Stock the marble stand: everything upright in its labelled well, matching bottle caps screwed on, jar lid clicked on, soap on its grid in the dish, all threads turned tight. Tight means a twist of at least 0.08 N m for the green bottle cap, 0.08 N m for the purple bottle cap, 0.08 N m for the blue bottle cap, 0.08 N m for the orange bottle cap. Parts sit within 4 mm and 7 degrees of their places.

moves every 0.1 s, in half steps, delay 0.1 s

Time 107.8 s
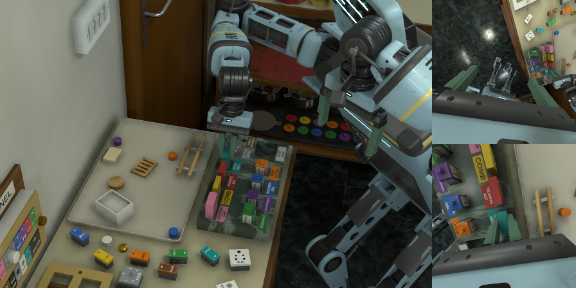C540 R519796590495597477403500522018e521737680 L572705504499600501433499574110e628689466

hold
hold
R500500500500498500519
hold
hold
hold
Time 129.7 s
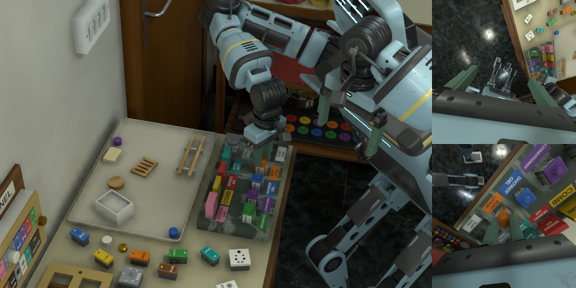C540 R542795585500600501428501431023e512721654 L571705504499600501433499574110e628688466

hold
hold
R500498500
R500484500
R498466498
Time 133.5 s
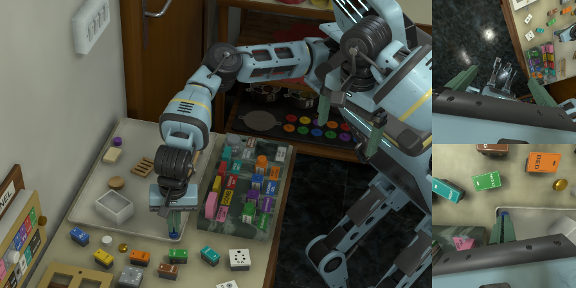C540 R486806533500600501400501496004e512733603 L572705504499600500433499574110e628689466

R496512504
R493504511
R491504515
R489504515
R491498513
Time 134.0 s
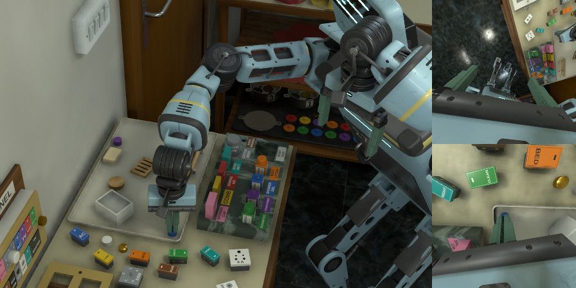C540 R485807535500600501400500496004e512734605 L572705504499600501433499574110e628689466

R497490508
R500480502
R500476500
R500482500
R500492500
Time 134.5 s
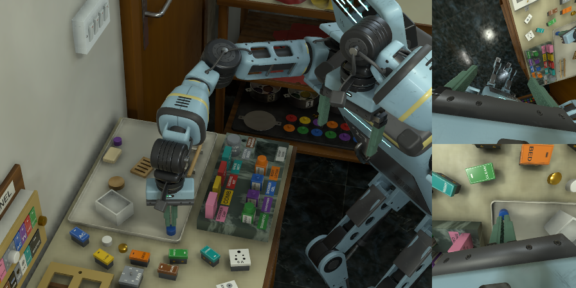C540 R484803537500600501400500496004e511732606 L572705504499600501433499574110e628689466

hold
hold
R500500500500488500533
R500500500500472500500
R498502500500450500500
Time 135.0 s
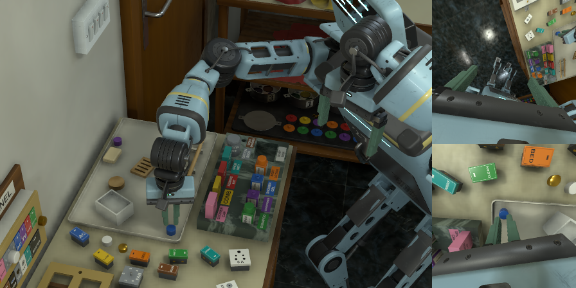C540 R484803537500600501401501489020e511732607 L572705504499600501433499574110e628689466

R498502500500432500500
R500504502500418500500
R500504502498410500500
R498504500498408500500
R498502500500408502500
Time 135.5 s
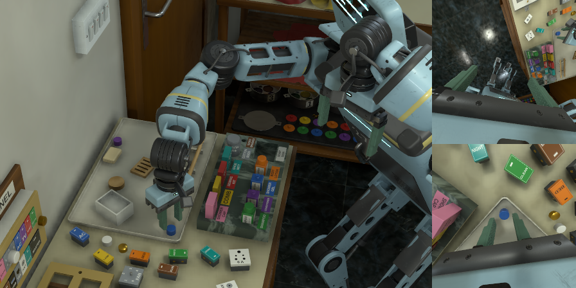C540 R484803537501600501432501426037e511734608 L572705504499600500433499574110e628689466

R500502502500408502500
R500504502500410500500
R498504500500418500500
R498502500500428500500
R500500500502448500500e502498496
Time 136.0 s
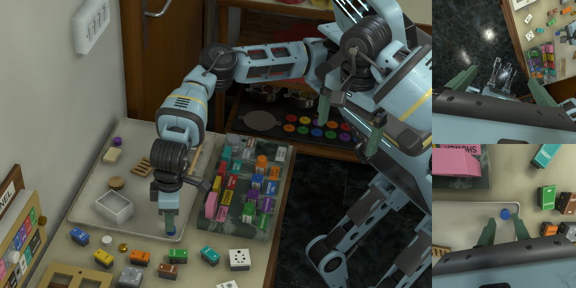C540 R484804537500600501508501400037e510737608 L571705504499600500433499574110e628689466

R500500500502468500500
R500500500500484500500
hold
hold
hold
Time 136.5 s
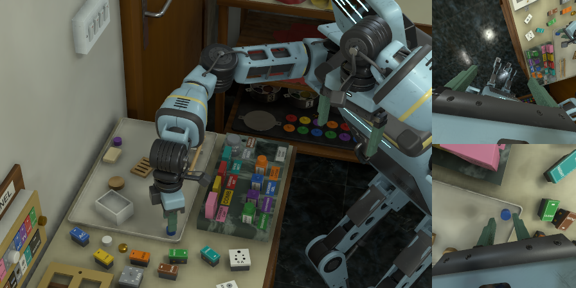C540 R483804537501600501530501405037e510737608 L571705504499600500433499574110e628689466

hold
R504512498
R505524493
R504530496
R500526498
R498514500
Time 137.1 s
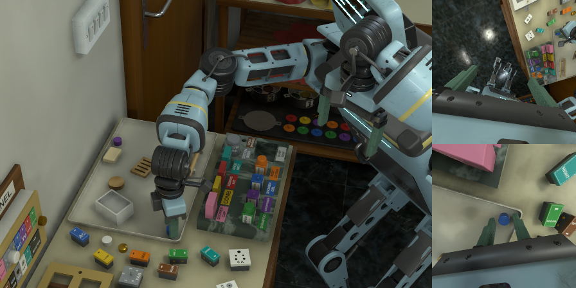C540 R484809537501600501529501404037e510739607 L572705504499600501433499574110e628689466

hold
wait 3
R500500500500500500482
hold
hold
hold
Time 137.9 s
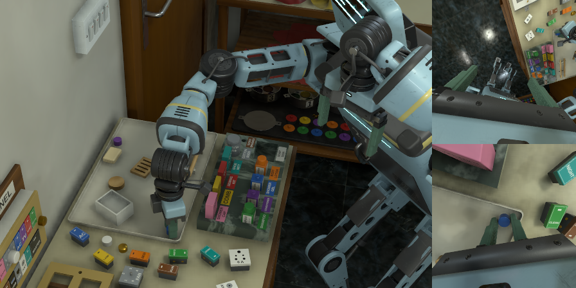C540 R484810536501600501529501404023e510740607 L571705504499600500433499574110e628689466

hold
R500500500500500500493
R500490500500500500504
R502474500
R504446502500492500500
R509416507500480500500
R517408512500460500500
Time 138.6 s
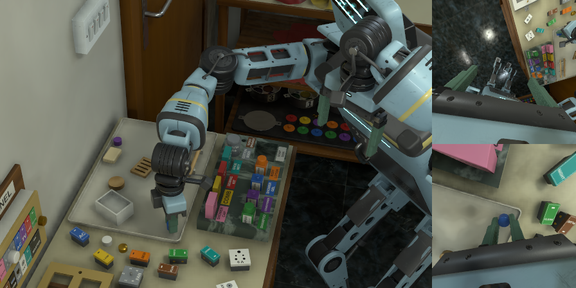C540 R484804537500600501532501405023e510737608 L571705504499600501433499574110e628689466

R530420517500436500500
R538444523500418500500e498466540
R541466526500408502500e496476541
R543484528500404502500e493492539
R543494526500404500500e493502539
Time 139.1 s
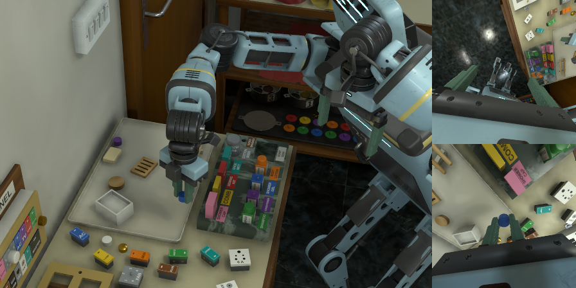C540 R493785542499600501582501443023e510726617 L572705504499600501433499574110e628688466

R543498526500404500500e495500535
R545498528500402500500
R545498528502402500500
R543498526502402500500
R543500526500402500500
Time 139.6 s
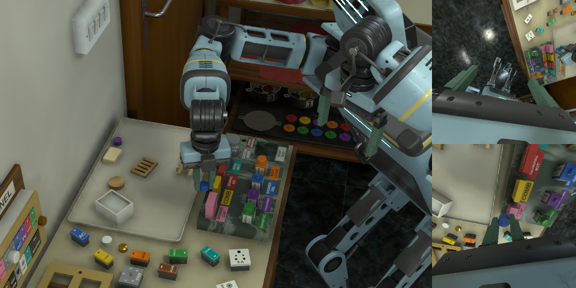C540 R505784550499600500595501531023e508727627 L572705504499600501433499574110e628689466

R545500528500404500500e499502528
R545498528502404500500e500498522
R543498526502404500500e500500522
R545500526502402500500
R543498528500402500500
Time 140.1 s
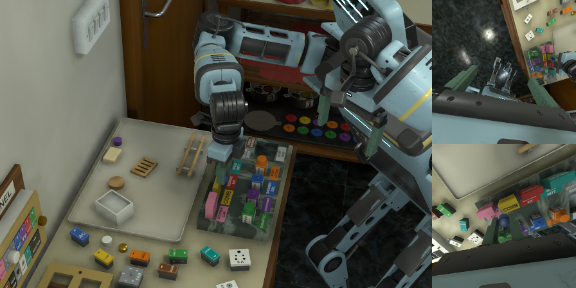C540 R517784557500600500532500595023e508728634 L572705504499600501433499574110e628689466

R543498528500402500500
R543498528502402500500e499506516
R545498526502404500500e501498512
R545502528502402500500
R543508526502406500500
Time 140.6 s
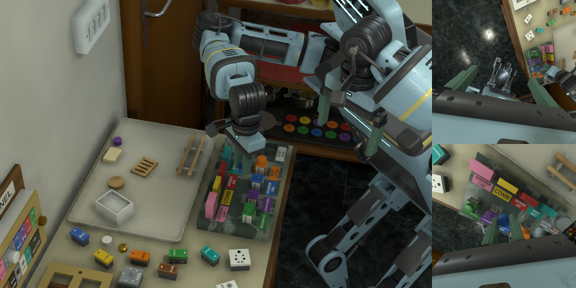C540 R529783565500600500443500582023e508730639 L572705504499600501433499574110e628688466

R538514525502414500500
R530520519500432500500
R517526512500456500500e498510504
R509522505500478500500
R504510502
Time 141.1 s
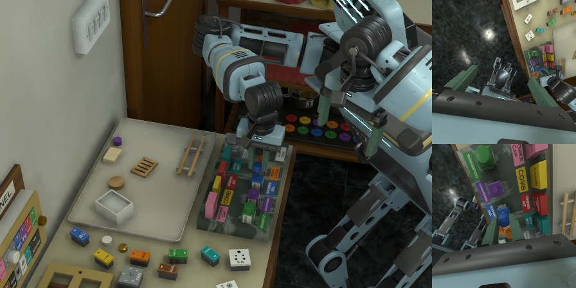C540 R538788571500600501403500525023e507734641 L571705504499600501433499574110e628688466

hold
R500500500500500500500
hold
hold
R498508500
R498514500500500502500
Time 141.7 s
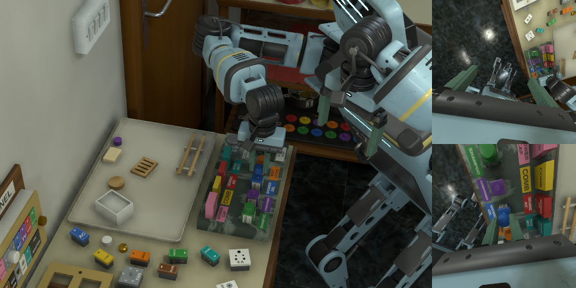C540 R538789571500600501402500522023e507734641 L572705504499600500433499574110e628688466

R498516500
R500516500
R500516500
R500514500500508500500
R500508500500546500500
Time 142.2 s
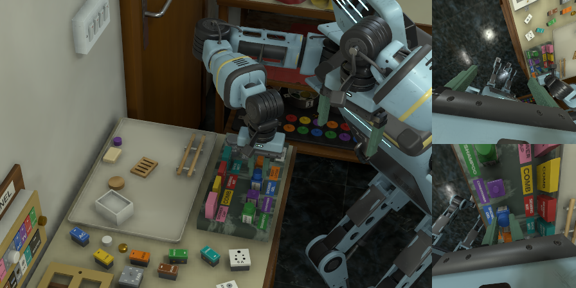C540 R538793571499600501403499523023e507736641 L572705504499600500433499574110e628688466

R500508500500586500500e500500498
R500508500500602498500e500496502
R500508500500606498500e500496502
R500508500500608500500e500500498
R500508500500610500500e500496500
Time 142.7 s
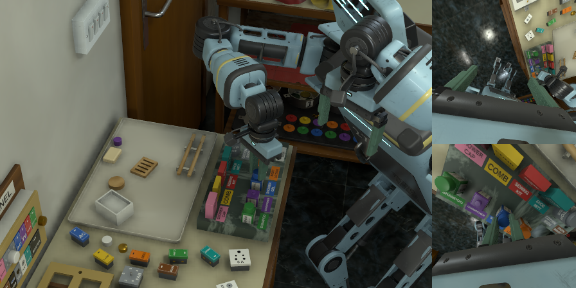C540 R538793571500600501451499587023e507735641 L572705504499600500433499574110e628688466

R500508500500608500500
R500508500500608498500
R500506500500610498500
R500506500500608500500e500492498
R500506500500608500500
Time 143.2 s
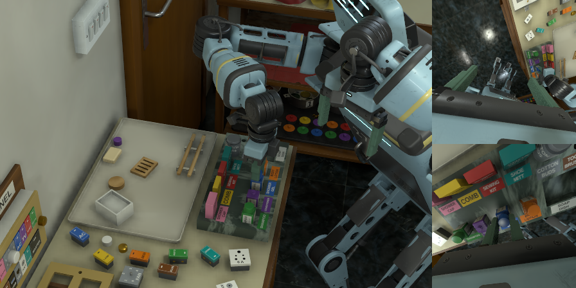C540 R538794571500600501549499587023e507735641 L572705504499600501433499574110e628688466

R500506500500608500500
R500506500500610500500e500496502
R500506500500610500500
R500506500500608500500
R500506500500608500500e500492502
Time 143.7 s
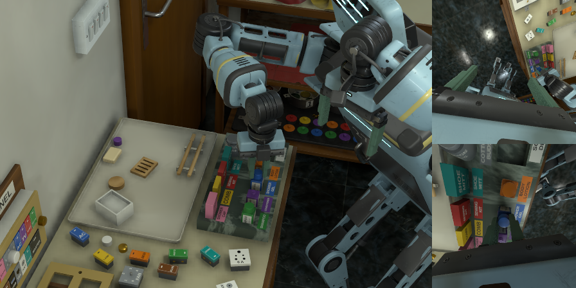C540 R538794571500600501600500504023e507733641 L572705504499600500433499574110e628688466

R500506500500608500500
R500506500500608500500
R500506500500608500500
R500506500500608500500e500496500
R500506500500608500500
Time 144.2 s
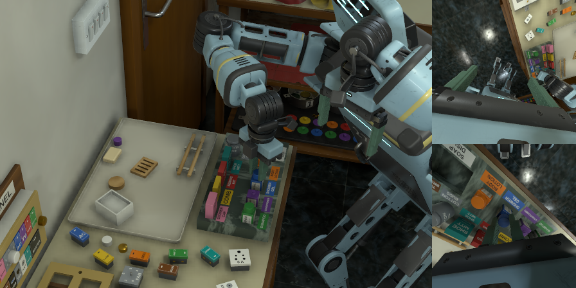C540 R538794571500600501556501417023e508731641 L572705504499600500433499574110e628688466

R500506500500610500500e502490498
R500506500500608500500
R500506500500608500500
R500506500500610500500e500496500
R500506500498602500500
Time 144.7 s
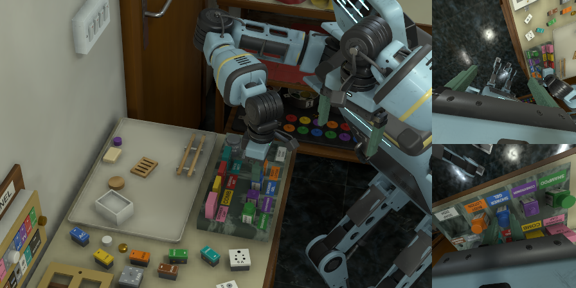C540 R538794571500600501459501409023e508729641 L572705504499600500433499574110e628688466

R500506500500564500500
hold
hold
hold
R500506500500500500510
R500506500500500500509
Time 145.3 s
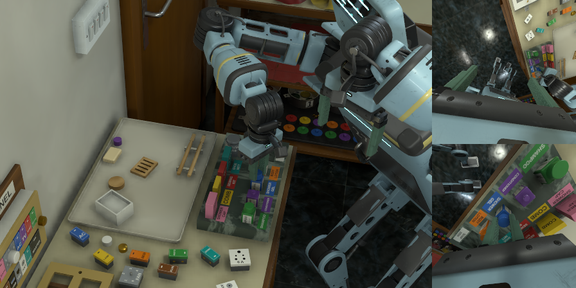C540 R538794571500600501428501431023e508729641 L572705504499600500433499574110e628688466

hold
hold
R502500500500476500500
R500498500500432500500e500498502
R500498500500402500500
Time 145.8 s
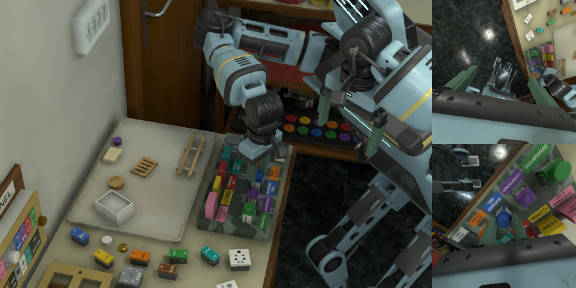C540 R538795571500600501433501426032e508729640 L572705504499600500433499574110e628688466

R500498500500394500500
R500498500500392500500e498506504
R500498500500392500500
R500500500500392500500
R500500500500392500500e500502500
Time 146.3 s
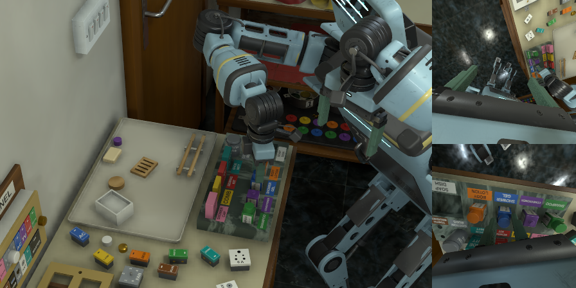C540 R538794571500600501524501403032e508731641 L571705504499600500433499574110e628689466

R500500500500392500500
R500500500500392500500
R500500500500392500500
R498500500500394500500e500500502
R500500500500392500500
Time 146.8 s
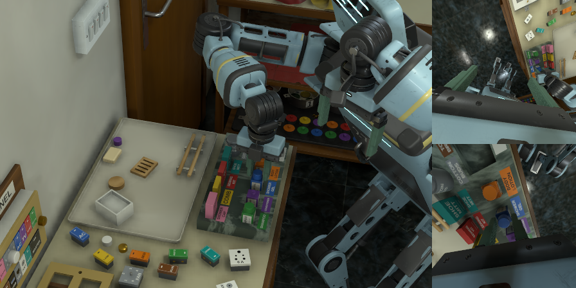C540 R538794571500600501596500471032e507733641 L571705504499600500433499574110e628688466

R500500500500392500500
R500500500500392500500
R500500500500392500500e500504498
R500500500500392500500
R500500500500392500500
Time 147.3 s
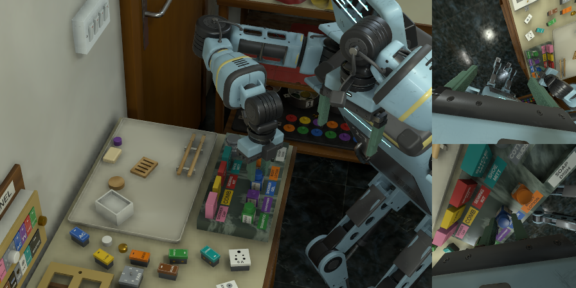C540 R538794571500600501575499566032e507734641 L571705504499600500433499574110e628688466

R500500500500392500500e500506498
R500502500500390500500
R500500500500390500500e500502500
R500500502500392500500
R500500500500418500500
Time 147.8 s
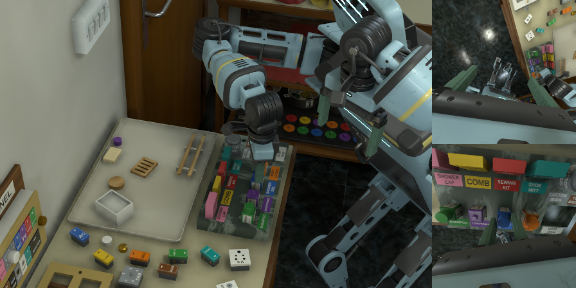C540 R538794571500600501481499598032e507736641 L571705504499600500433499574110e628688466

R500500500500462500500
R500500500500490502500
hold
hold
R500500500500500500487
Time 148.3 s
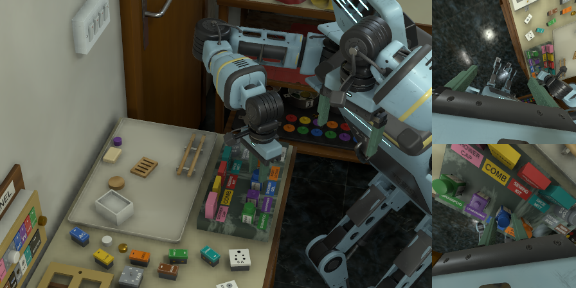C540 R538794571499600501446499584032e507737641 L571705504499600501433499574110e628688466

hold
hold
hold
R500500500500526500500
R500502500500570498494e502492498
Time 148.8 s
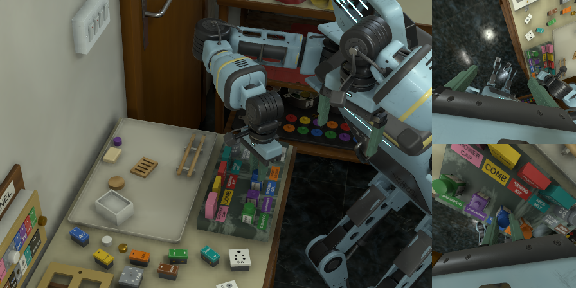C540 R538794571499600501448499585023e507737641 L571705504499600501433499574110e628688466

R498502500500598498500
R498502500500606500500
R500502500500608500500e500492502
R500502500500610500500
R500502500500608502500
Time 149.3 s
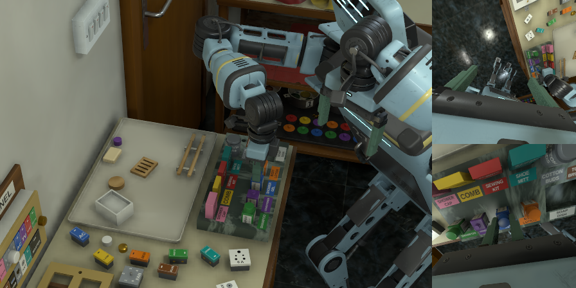C540 R538794571500600501538499593023e507735641 L572705504499600500433499574110e628688466

R500502500500606502500e498494502
R498502500500608500500
R498502500500608500500
R498502500500608500500e502490502
R500502500500608502500
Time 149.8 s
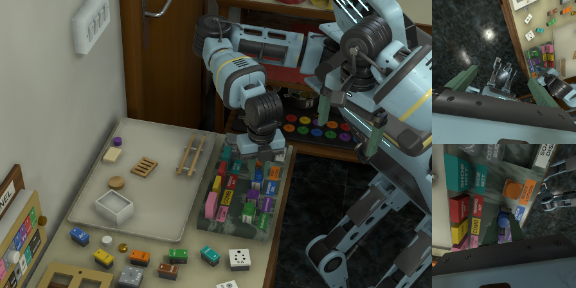C540 R538794571500600501599499516023e507734641 L572705504499600500433499574110e628688466

R500502500500608502500
R498502500500608500500
R498502500500610500500e500492504
R500502502500608502500
R500502502500608502500
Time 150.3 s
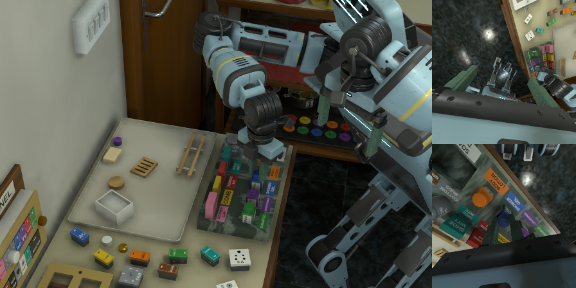C540 R538795571500600501564500423023e507732641 L571705504499600501433499574110e628689466

R500502500500608500500e502490498
R500502500500608500500
R500502500500608500500
R500502500500608500500
R500502500500608500500e502490498
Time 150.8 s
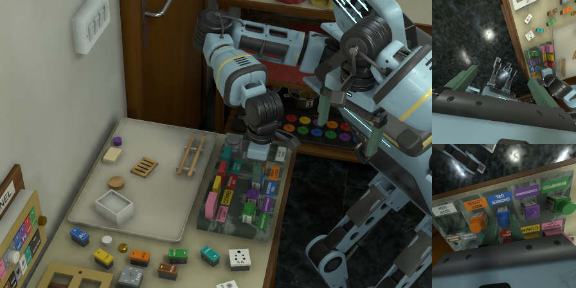C540 R538795571500600501468501405023e508730641 L572705504499600500433499574110e628689466

R500502500500584500500
R500502500500540500500
hold
hold
R500500500500500500510
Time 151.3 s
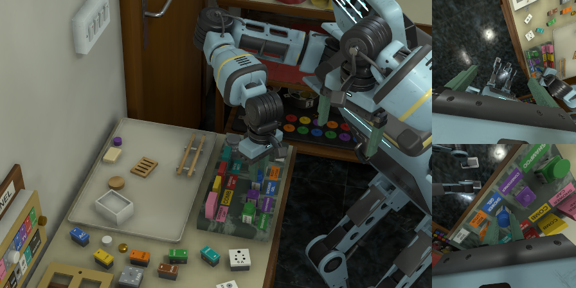C540 R538795571500600501427500432023e508729641 L572705504499600500433499574110e628689466

R500500500500500500509
hold
hold
R500500498500492500500
R500500498500454500500
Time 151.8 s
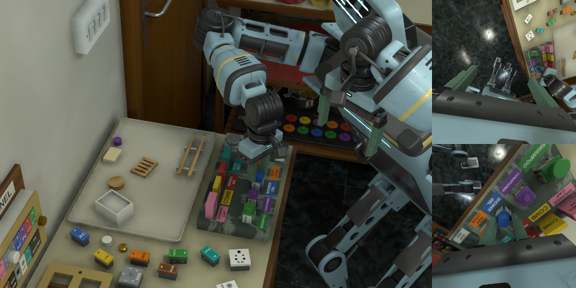C540 R538795571500600501427500431032e508729641 L572705504499600500433499574110e628689466

R500500500500412500500
R500500500500394500500e500506498
R500500500500392500500
R500500500500394500500
R500500502500394500500e500502502
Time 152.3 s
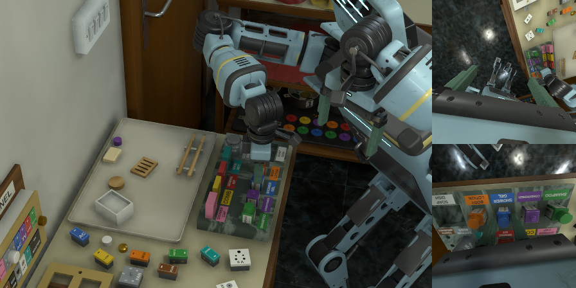C540 R538795571500600501504501400032e508731641 L572705504499600501433499574110e628688466

R500500500500392500500
R500500500500390502500
R500500500500392500500e500506498
R500500500500392500500
R498500500500392500500
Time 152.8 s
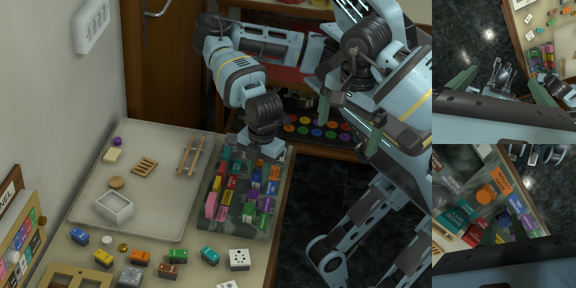C540 R538795571500600501588501452032e507732641 L572705504499600501433499574110e628688466

R500500500500392500500e500504500
R500500500500392500500
R500500500500392500500
R500500500500392500500e500502498
R500500500500394500500
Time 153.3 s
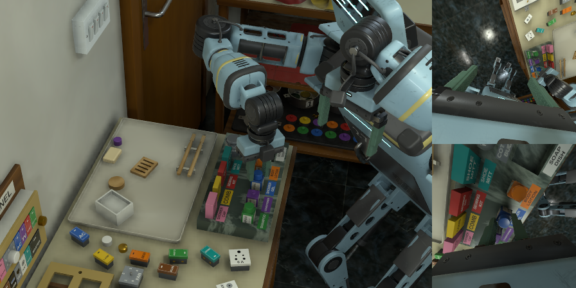C540 R538795571500600501586500551032e507734641 L571705504499600500433499574110e628688466

R500500500500392500500
R500500500500392500500e500508498
R500500500500394500500
R500500500500400500500e500502500
R500500500500438500500
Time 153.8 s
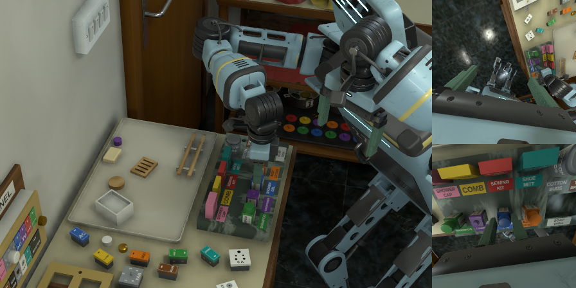C540 R538795571500600501503499600032e507736641 L571705504499600500433499574110e628689466

R500500500500478500500
hold
hold
R500500500500500500487
hold
hold
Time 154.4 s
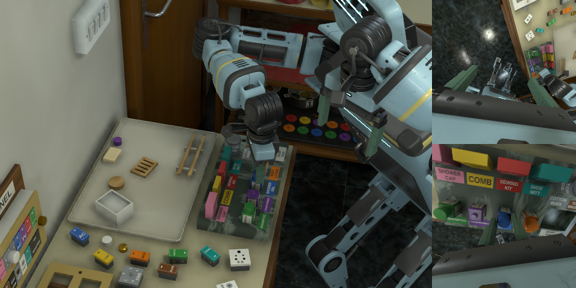C540 R538795571500600501484499599025e507736641 L571705504499600500433499574110e628689466

hold
R500500500500508500500
R500500500500546500494
R500502500500586500500
R500502500500604500500e502492496
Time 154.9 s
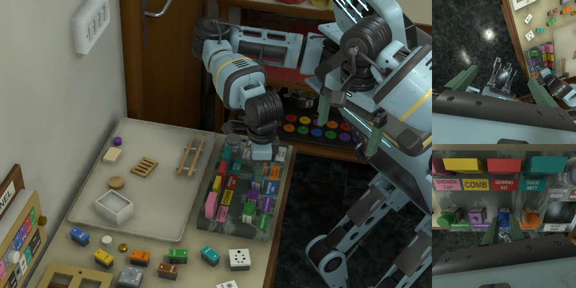C540 R538795571500600501508499600023e507736641 L572705504499600501433499574110e628689466

R500502500500608500500
R500502500500608500500
R500502500500608500500e500492500
R500502500500608500500
R500500500500608500500
